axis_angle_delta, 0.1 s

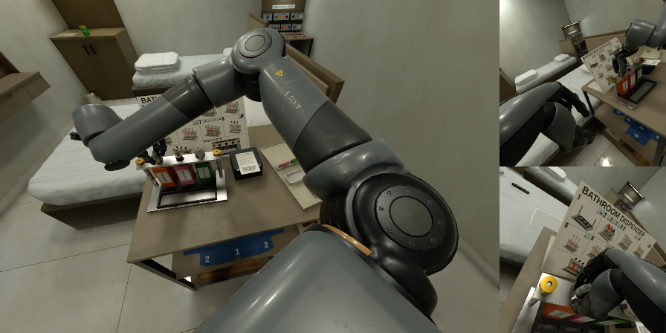R 628 -45 168, 1 0 -100, 69 -72 0, 27, tips 16 24 123, 25 67 125, 6 67 124, -14 43 56. L 617 356 304, -16 -30 -94, -68 72 -12, 12, tips 17 -26 124, 25 -67 125, 6 -44 75, -13 -40 66. Base. Head -38 48. Camera 112 -48 564, 53 -41 -74, -62 -79 0

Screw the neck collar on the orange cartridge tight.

right position: 0.0 0.2 0.0; rotation: 0.01 0.02 -1.00 26.5; gripper: 1.2; thumb: 0.3 1.7 -0.4; index: -0.1 -1.0 -0.3; middle: 0.0 -0.7 -0.2; ring: 0.0 0.0 0.0
left position: 0.0 0.0 0.0; thumb: 0.1 0.0 0.0; index: 0.0 0.1 0.0; middle: 0.0 0.0 0.0; ring: 0.0 0.0 0.0
base: 0.0 0.0 0.0
